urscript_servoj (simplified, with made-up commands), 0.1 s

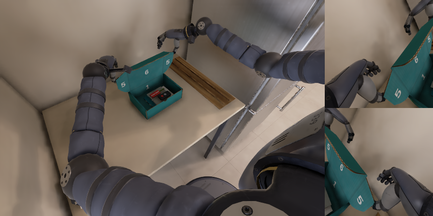R joints 48 21 -27 62 60 -47 -28, 750 -171 1004, 31 23 -92, 78 50 39, 60, tips 10 8 124, 21 83 126, 4 84 125, -13 84 122, -28 86 109. L joints 53 26 -48 70 52 -37 1, 739 126 1004, 33 -21 -92, -82 43 -39, 61, tips 10 -8 124, 21 -83 125, 4 -84 125, -12 -84 121, -27 -86 109. Torso joints 788. Base. Camera 145 273 1474, 51 -34 -79, -58 -81 -2
right: servoj([0.8440, 0.3641, -0.4656, 1.0866, 1.0499, -0.8241, -0.4905])
right: rq_move(94)
right: set_thumb([0.010, 0.008, 0.124])
right: set_index([0.021, 0.083, 0.126])
right: set_middle([0.004, 0.084, 0.125])
right: set_ring([-0.013, 0.084, 0.122])
right: set_little([-0.028, 0.086, 0.109])
left: servoj([0.9201, 0.4619, -0.8408, 1.2267, 0.9038, -0.6533, 0.0168])
left: rq_move(94)
left: set_thumb([0.010, -0.008, 0.124])
left: set_index([0.021, -0.083, 0.125])
left: set_middle([0.004, -0.084, 0.125])
left: set_ring([-0.012, -0.084, 0.121])
left: set_little([-0.027, -0.086, 0.109])
set_torso([0.788])
set_base([0.000, 0.000, 0.0000])

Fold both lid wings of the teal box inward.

right: servoj([0.7865, 0.3764, -0.4765, 1.2113, 0.9836, -0.8327, -0.3830])
right: rq_move(101)
right: set_thumb([0.015, 0.010, 0.124])
left: servoj([0.8797, 0.4626, -0.8333, 1.3238, 0.8020, -0.6858, 0.1257])
left: rq_move(100)
left: set_thumb([0.016, -0.011, 0.124])
left: set_ring([-0.013, -0.083, 0.122])
set_base([0.000, 0.000, 0.0003])
